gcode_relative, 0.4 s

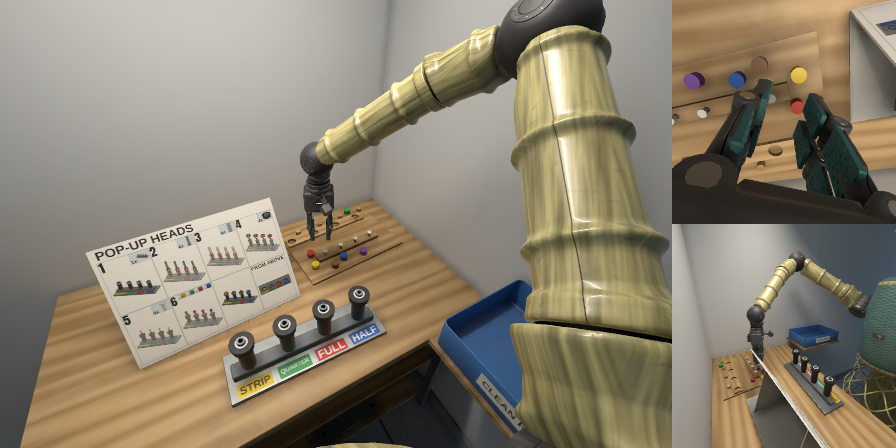R 769 -245 148, -1 0 -100, 34 94 0, 34. Base. Camera 129 -34 713, 72 -30 -63, -38 -93 0

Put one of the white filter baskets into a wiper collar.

G91 G1 X15.8 Y-17.5 Z-65.5 A-0.2 B0.2 C10.9 S33.6
